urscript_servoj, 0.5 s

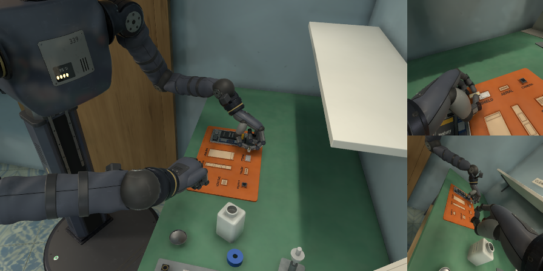R joints 77 33 -93 88 -49 40 109, 519 15 118, 5 35 -94, -12 93 34, 0, tips 33 78 95, 29 109 122, 6 40 64, -10 38 59, -22 38 54. L joints -6 30 7 113 30 -59 42, 506 330 21, 24 -40 -88, -89 -45 -5, 0, tips 18 -35 106, 19 -55 108, 7 -43 69, -10 -41 61, -22 -40 55. Torso joints 714. Camera 848 -370 670, -48 63 -61, 79 62 1
servoj([1.3450, 0.5790, -1.6300, 1.5278, -0.8634, 0.7047, 1.8952]) # right
rq_move(255) # right
set_thumb([0.033, 0.078, 0.095]) # right
set_index([0.029, 0.109, 0.122]) # right
set_middle([0.006, 0.040, 0.064]) # right
set_ring([-0.010, 0.038, 0.059]) # right
set_little([-0.022, 0.038, 0.054]) # right
servoj([-0.1128, 0.5255, 0.1206, 1.9694, 0.5256, -1.0376, 0.7275]) # left
rq_move(255) # left
set_thumb([0.018, -0.035, 0.106]) # left
set_index([0.019, -0.055, 0.108]) # left
set_middle([0.007, -0.043, 0.069]) # left
set_ring([-0.010, -0.041, 0.061]) # left
set_little([-0.022, -0.040, 0.055]) # left
set_torso([0.714])

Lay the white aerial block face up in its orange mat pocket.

set_index([0.029, 0.110, 0.122]) # right
servoj([0.0252, 0.3776, -0.0444, 1.9279, 0.3079, -1.0903, 0.8059]) # left
rq_move(254) # left
set_thumb([0.018, -0.037, 0.105]) # left
set_index([0.020, -0.052, 0.106]) # left
set_middle([0.007, -0.043, 0.068]) # left
set_little([-0.021, -0.040, 0.055]) # left
